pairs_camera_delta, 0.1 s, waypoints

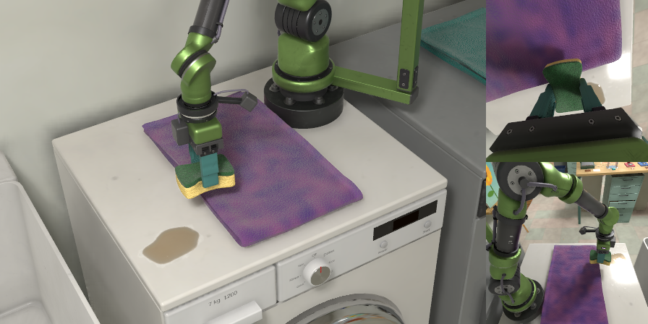R -68 15 1439, 5 79 60, 37 55 -75, 46. Camera 966, -5 -80 -60

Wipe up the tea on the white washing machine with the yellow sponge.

position x=-70 y=+31 z=+7 rotation rx=-0.4 ry=-2.6 rz=-2.0 grip=-1
